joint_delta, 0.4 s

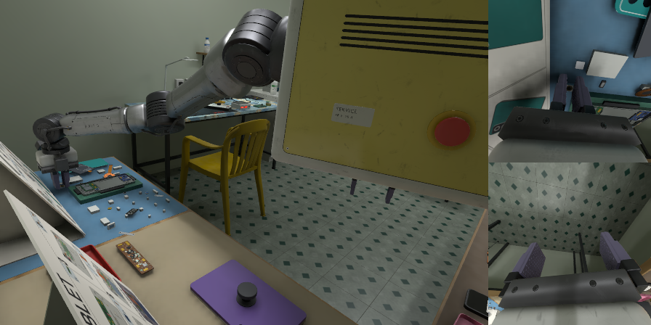R joints 81 18 -116 99 -104 64 -94, 447 -35 908, 0 0 -100, 0 -100 0, 94. L joints 39 49 123 55 -59 -80 -49, 49 831 872, 0 1 -100, 92 -39 0, 13. Torso joints 446. Base. Camera -499 28 1310, 87 34 -37, 40 -91 9

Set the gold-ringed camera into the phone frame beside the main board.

R500500500501500500501500 L590420447724494439403497 B500500500
